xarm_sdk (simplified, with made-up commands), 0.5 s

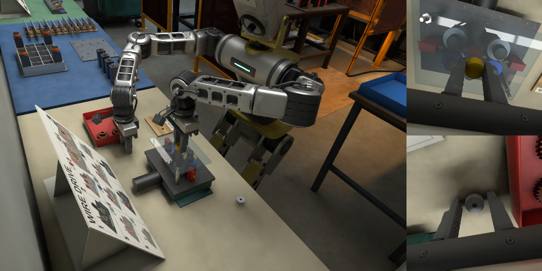R 516 -124 836, 0 0 -100, -15 -99 0, 39. L 438 79 950, 0 0 -100, -14 -99 0, 25. Base. Camera 857 584 1517, -56 -55 -62, -75 65 10
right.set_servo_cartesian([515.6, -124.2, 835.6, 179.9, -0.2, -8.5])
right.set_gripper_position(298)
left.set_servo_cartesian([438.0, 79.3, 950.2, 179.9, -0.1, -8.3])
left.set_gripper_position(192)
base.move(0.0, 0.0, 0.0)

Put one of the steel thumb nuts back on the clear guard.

right.set_servo_cartesian([515.6, -124.3, 839.4, 180.0, -0.2, -8.5])
right.set_gripper_position(151)
left.set_servo_cartesian([438.1, 79.4, 956.6, 180.0, -0.1, -7.8])
left.set_gripper_position(292)
